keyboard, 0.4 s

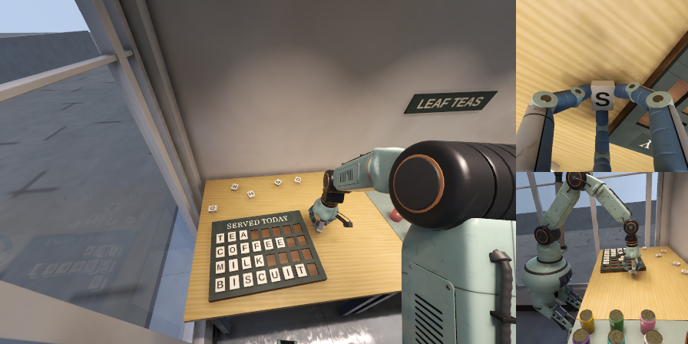R 253 637 391, 0 100 1, -99 0 -12, 31, tips 0 -23 146, 21 13 146, -20 12 146. Base. Camera 671, 0 66 75, 100 0 0

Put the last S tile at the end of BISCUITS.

> a8 r34 s20 e23 x15 thumb 0 1 -1 index -1 0 0
